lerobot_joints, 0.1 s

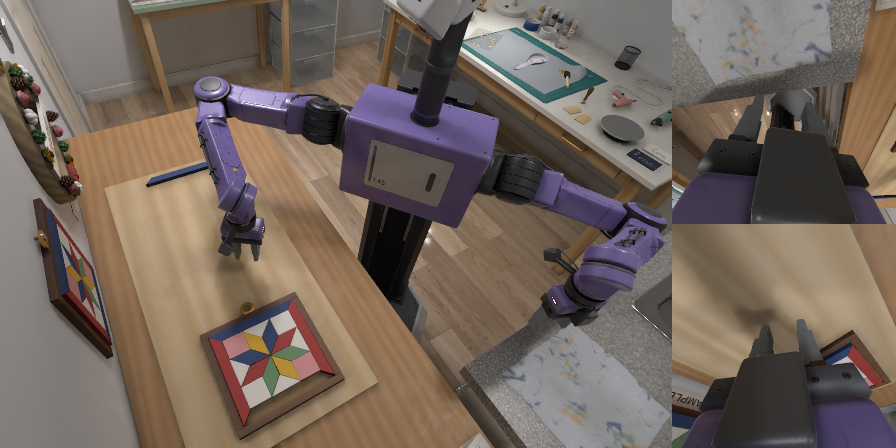R joints 107 87 68 132 55 102 -4, 372 -317 79, 1 1 -100, -30 95 1, 36. L joints 139 104 61 133 -28 -144 122, 330 390 187, 0 0 -100, 53 -85 0, 55. Torso joints 750. Base. Camera 863 53 934, -61 -18 -77, -36 93 7
{"right_j1.pos": 106.6, "right_j2.pos": 87.0, "right_j3.pos": 67.8, "right_j4.pos": 132.1, "right_j5.pos": 55.2, "right_j6.pos": 101.9, "right_j7.pos": -4.2, "right_grip.pos": 38, "left_j1.pos": 138.9, "left_j2.pos": 103.7, "left_j3.pos": 60.9, "left_j4.pos": 132.6, "left_j5.pos": -27.7, "left_j6.pos": -143.9, "left_j7.pos": 121.6, "left_grip.pos": 59, "t1.pos": 750.1, "forward.pos": 0.0, "left.pos": 0.0, "turn_left.pos": 0.0}

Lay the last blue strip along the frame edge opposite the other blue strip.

{"right_j1.pos": 106.8, "right_j2.pos": 104.5, "right_j3.pos": 69.0, "right_j4.pos": 134.5, "right_j5.pos": 49.2, "right_j6.pos": 108.5, "right_j7.pos": -11.6, "right_grip.pos": 38, "left_j1.pos": 138.9, "left_j2.pos": 103.7, "left_j3.pos": 61.0, "left_j4.pos": 132.7, "left_j5.pos": -27.7, "left_j6.pos": -144.0, "left_j7.pos": 121.6, "left_grip.pos": 59, "t1.pos": 750.1, "forward.pos": -0.1, "left.pos": 0.0, "turn_left.pos": 0.0}
